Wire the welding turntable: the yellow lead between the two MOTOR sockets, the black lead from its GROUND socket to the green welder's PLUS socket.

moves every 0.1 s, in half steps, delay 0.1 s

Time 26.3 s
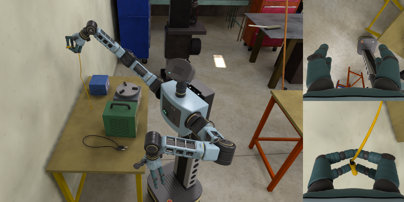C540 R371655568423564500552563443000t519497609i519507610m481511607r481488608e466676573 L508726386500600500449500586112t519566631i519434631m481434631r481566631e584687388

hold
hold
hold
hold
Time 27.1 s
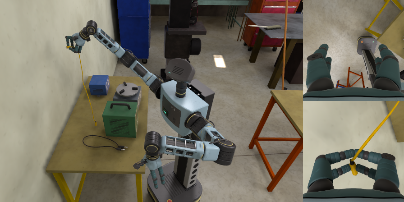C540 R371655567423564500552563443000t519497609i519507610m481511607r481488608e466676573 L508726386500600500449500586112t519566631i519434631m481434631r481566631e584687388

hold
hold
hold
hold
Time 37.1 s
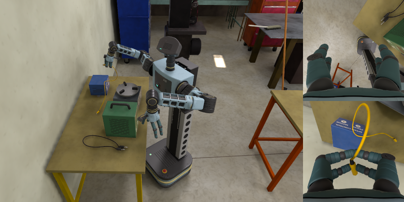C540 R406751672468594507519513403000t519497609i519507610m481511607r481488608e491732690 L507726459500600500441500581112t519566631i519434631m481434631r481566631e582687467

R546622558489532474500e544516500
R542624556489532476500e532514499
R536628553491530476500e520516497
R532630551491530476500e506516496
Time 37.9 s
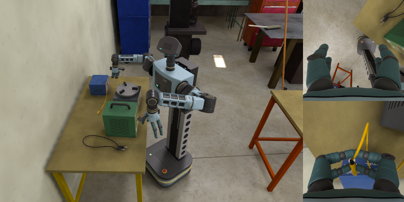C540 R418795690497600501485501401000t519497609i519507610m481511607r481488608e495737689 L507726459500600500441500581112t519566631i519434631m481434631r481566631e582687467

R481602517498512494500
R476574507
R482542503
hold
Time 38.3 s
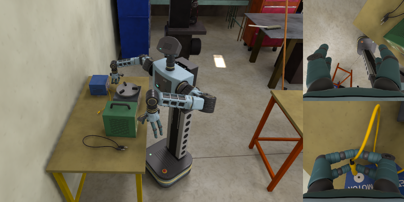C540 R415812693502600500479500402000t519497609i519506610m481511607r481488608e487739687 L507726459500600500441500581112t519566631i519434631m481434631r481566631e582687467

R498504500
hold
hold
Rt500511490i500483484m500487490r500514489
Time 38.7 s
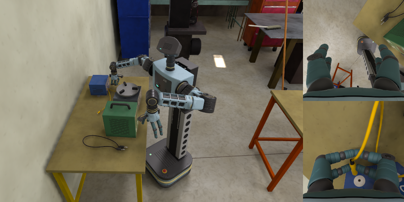C540 R414813693501600500479500402000t519497609i519506610m481511607r481488608e487739687 L507726459500600500441500581112t519566631i519434631m481434631r481566631e582687467

R502500498t500508493i500488488m500491493r500510493
Rt500504496i500493493m500495497r500506497
Rt500501498i500498497m500499500r500501500
R502498500t500500498i500498497m500499500
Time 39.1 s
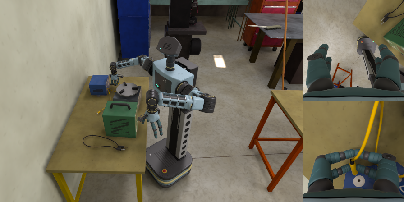C540 R414814693501600500479500402000t519497609i519508610m481512608r481487609e487739687 L507726459500600500441500581112t519566631i519434631m481434631r481566631e582687467

Rt500500499i500498498m500499500
Rm500499499
Ri500498498
hold
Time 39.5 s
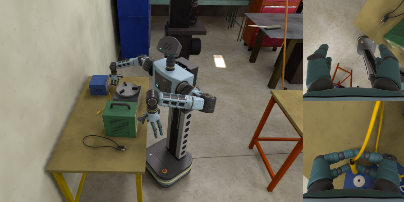C540 R414814693501600500479500402000t519495609i519508610m481513609r481486609e487739687 L507726459500600500441500581112t519566631i519434631m481434631r481566631e582687467

Rt500500499
hold
R500498500500498502500i500499498
R494498498500498506500t500501499
R488498498502496512500
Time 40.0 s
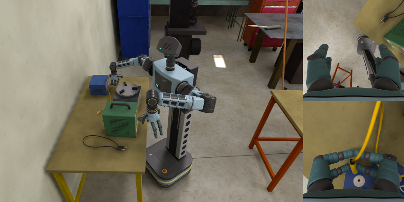C540 R414814693501600500479500402000t519495608i519508609m481513608r481486609e487739687 L507726459500600500441500581112t519566631i519434631m481434631r481566631e582687467

R486500497503496514500
R484500497503496514500i500498499
R484500497502498512500
R484500499e498508496
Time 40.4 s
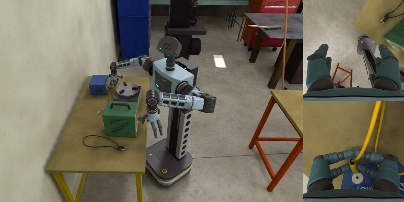C540 R411814692493600501481500402000t519495608i519508608m481513608r481486609e488739687 L507726459500600500441500581112t519566631i519434631m481434631r481566631e582687467

R484498499
R484498501
R484498501500500502500
R484498501
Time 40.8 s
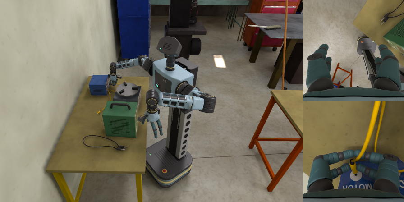C540 R408814692491600502481500402000t519495608i519508609m481513608r481486609e486740687 L507726459500600500441500581112t519566631i519434631m481434631r481566631e582687467

R484498501
R484498501
R484498501t500504498i500494497m500496498r500505497
R482500501t500508495i500488491m500489493r500511492
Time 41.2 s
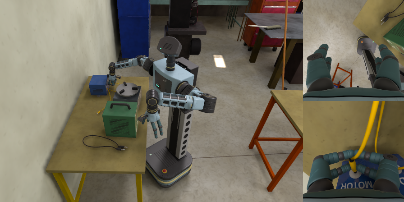C540 R405814692491600502481500402000t519495608i519508609m481513608r481487609e484740686 L508726459500600500441500581112t519566631i519434631m481434631r481566631e582687467

R480500499t500507496i500489493m500492495r500509494
R480502501t500505498i500493496m500496498r500504497
R480502501t500503500i500495498m500499500r500501499
hold
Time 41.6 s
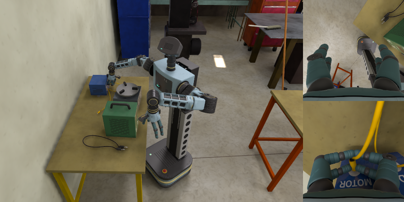C540 R404813692490600502481500402000t519497608i519507609m481511607r481488608e482739686 L508726459499600500441500581112t519566631i519434631m481434631r481566631e582687467

Rt500504499i500494497
hold
Rm500498499
Rt500505498i500493496
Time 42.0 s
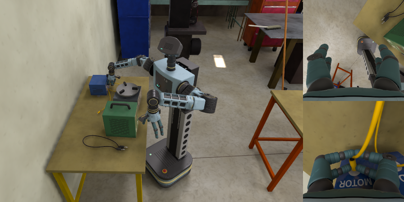C540 R404813692490599502482500402000t519497609i519508610m481512607r481488608e482739686 L508726459499600500441500581112t519566631i519434631m481434631r481566631e582687467

R482502501
R478502501
hold
hold
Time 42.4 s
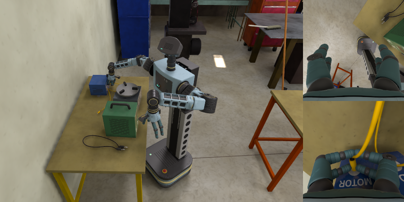C540 R403813692489599502482500402000t519497610i519508611m481512607r481488608e482739686 L509726459499600500441499581112t519566631i519434631m481434631r481566631e582687467

hold
hold
R478502501
R474502501
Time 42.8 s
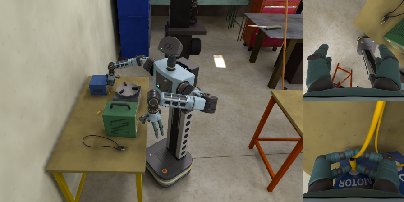C540 R403813692489599502484500401000t519497610i519508611m481512607r481488608e482739686 L509726459499600500441499581112t519566631i519434631m481434631r481566631e582687467

hold
R474502499
hold
hold
R490502498
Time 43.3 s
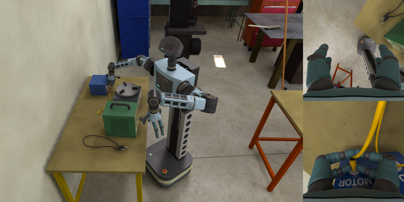C540 R403813692488599502485500401000t519497610i519508611m481512608r481488608e481739686 L509726459499600500441499581112t519566631i519434631m481434631r481566631e582686467

R502502498
R506502500
R506502500
Re498504498
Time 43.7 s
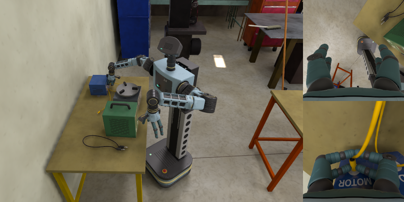C540 R403813692488599502483500401000t519497610i519508611m481512608r481488608e483739686 L508726459500600500441500581112t519566631i519434631m481434631r481566631e582687467

hold
R502502498
hold
hold
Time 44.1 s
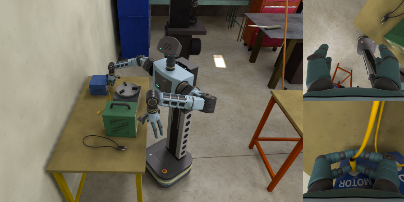C540 R404813692489599501482500402000t519497610i519508611m481512608r481488608e483740686 L508726459500600500441500581112t519566631i519434631m481434631r481566631e582687467

R500502500t500504497
Rt500498499i500498497m500502500r500498500
R500502500t500490500i500509499m500508502r500492502
R500498500t500483500i500516499m500513502r500487502
R504482500t500480500i500516500m500513502r500488502
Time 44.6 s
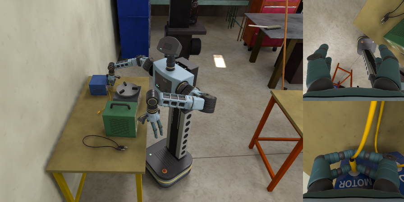C540 R404814692490599501482500402004t519491610i519511610m481515608r481484608e483740686 L508726459500600500441500581112t519566631i519434631m481434631r481566631e582687467

R510460500m500512501
R522436497m500509501
R532420499t500498500m500506501r500499500e536494511
R546406500500500496500m500502500e546496510
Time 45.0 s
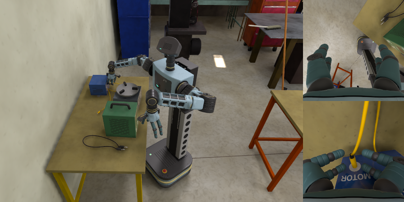C540 R405807692490600502482500402034t519474610i519525610m481525610r481475610e487738688 L507726459500600500441500581112t519566631i519434631m481434631r481566631e582687467

R556398502m500501500
R554408502500500494500m500500499
R544426500
R528454499
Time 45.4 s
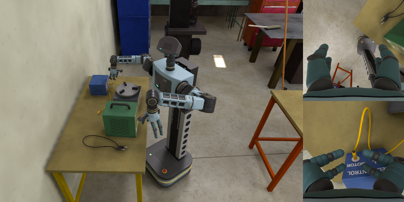C540 R413792692492600501482500402034t519474610i519525610m481525610r481475610e495737689 L507726459500600500441500581112t519566631i519434631m481434631r481566631e582686467

R516476499
Rm500500501
hold
hold
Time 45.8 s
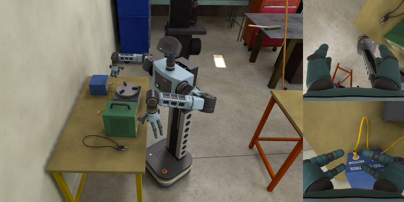C540 R416787692493600501482500402034t519474610i519525610m481525610r481475610e496736690 L507726459500600500441500581112t519566631i519434631m481434631r481566631e582686467

R497498480500494498500t500497503i500504503m500504503r500497503
R490498456500486498500
R479496423500474498500r500497503e472500497
R470494397500466500500e460496496
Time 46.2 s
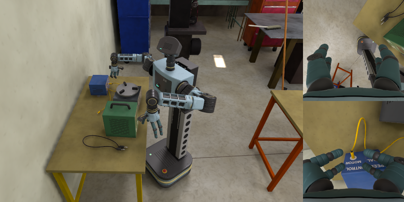C540 R414787686494600501488500401041t519472613i519528613m481528612r481472612e494735689 L507726460500600500441500581112t519566631i519434631m481434631r481566631e582686467

R467494379500460498500e448492494
R465492371500458498500e438482492
R465492369500456498500e428478489
R465492369498456498500e421468485
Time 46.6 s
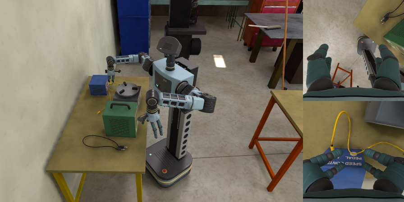C540 R408786665495600501512501401041t519471613i519529613m481528613r481471613e484733688 L507726459500600500441500581112t519566631i519434631m481434631r481566631e582686467

R465492367498456498500e413464477
R465492367498456498500e409450471
R463492367500456498500e402440462
R463494369500454498500e400434452
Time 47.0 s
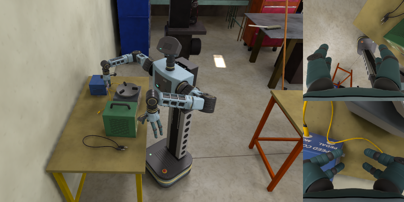C540 R402785643497600500537501407041t519471613i519529613m481528613r481471613e469725684 L507726459500600500441500581112t519566631i519434631m481434631r481566631e582686467

R463494367498454498500
R465494365498456498500
R465492365498456498500
R465492367498456500500
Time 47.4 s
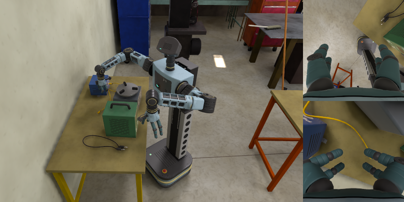C540 R396785621499600500559500419041t519471613i519529613m481528613r481471613e452715672 L507726459500600500441500581112t519566631i519434631m481434631r481566631e582687467

R465492367498456500500
R465498371500456498500
R472522393500456498500
R481548421500458500500
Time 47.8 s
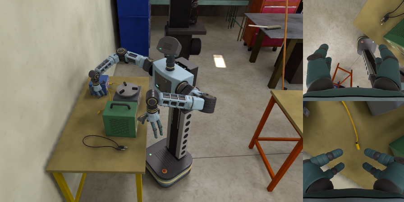C540 R390785600500600500578500437041t519471613i519529613m481528613r481471613e440710655 L507726459500600500441500581112t519566631i519434631m481434631r481566631e582687467

R490564454498464500500
R495564480498472500500
R500544494498482502500
hold
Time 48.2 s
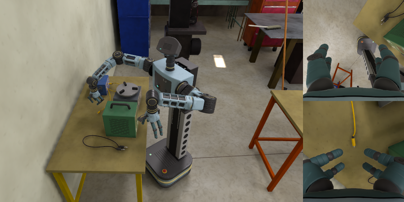C540 R388795594501600500588499452041t519471613i519529613m481528613r481471613e437713647 L507726459500600500441500581112t519566631i519434631m481434631r481566631e583687467

hold
hold
R502500502500500500500
hold
hold
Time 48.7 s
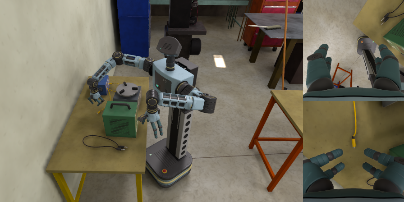C540 R388796594500600500588500453041t519471613i519529613m481528613r481471613e437713647 L507726459500600500441500581112t519566631i519434631m481434631r481566631e583687467

R504512504500498500500t500503497i500497497m500497497r500503497
R508530510500494500500
R513556518500490500500
R517578523500488500500t500502499i500497499m500497499r500503499
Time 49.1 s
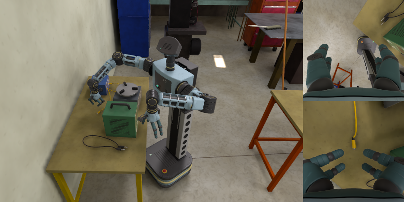C540 R389801596500600500589499455036t519474610i519526610m481526610r481474610e437715647 L507726459500600500441500581112t519566631i519434631m481434631r481566631e583687467

R519590525500486500500t500504498i500494497m500494497r500506497
R519592523500488500500t500500499i500500499m500500499r500500499
R513580516500492502500t500499500i500501500m500501500r500499500
R508564508m500503501
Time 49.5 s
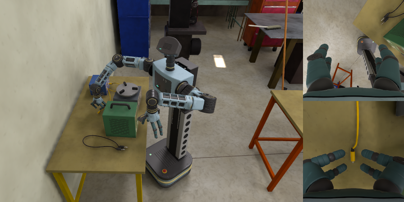C540 R392816599501600500592499462032t519476609i519524609m481524609r481476609e437720646 L507726459500600500441500581112t519566631i519434631m481434631r481566631e583687467

R504548504
R504534502
R502520502
hold
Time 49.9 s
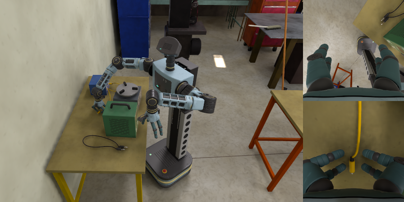C540 R392823600500600500593500462034t519475609i519525610m481525609r481475610e436723644 L507726459500600500441500581112t519566631i519434631m481434631r481566631e583687467

R502502500
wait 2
R502504502t500505500i500496500m500495500r500504500
R502508502
hold
